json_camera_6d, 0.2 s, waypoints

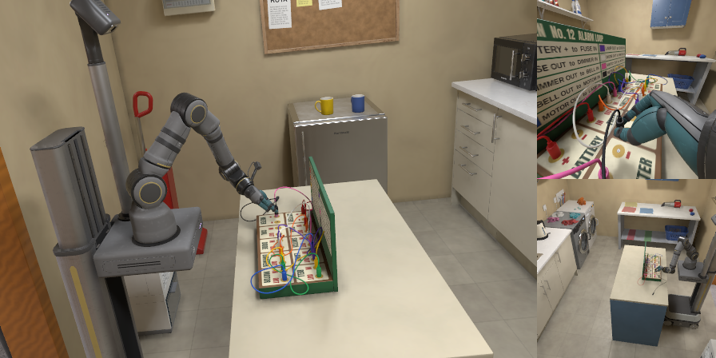R 21 102 1533, 78 60 20, 3 29 -96, 2, tips 13 29 104, 13 50 106, 5 38 53. Base. Camera 756, -9 -92 -37
{"arm": {"position": [0.021, 0.102, 1.533], "rotation": [0.631, -0.748, -0.205, 0.029, 0.287, -0.958], "gripper": 0.002, "thumb": [0.013, 0.029, 0.104], "index": [0.013, 0.050, 0.106], "middle": [0.005, 0.038, 0.053]}, "base": [0.000, 0.000, 0.000]}

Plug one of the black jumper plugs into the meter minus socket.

{"arm": {"position": [0.022, 0.112, 1.546], "rotation": [0.634, -0.742, -0.220, 0.031, 0.308, -0.951], "gripper": 0.000, "thumb": [0.013, 0.037, 0.102], "index": [0.014, 0.041, 0.104], "middle": [0.005, 0.038, 0.053]}, "base": [0.000, 0.000, 0.000]}
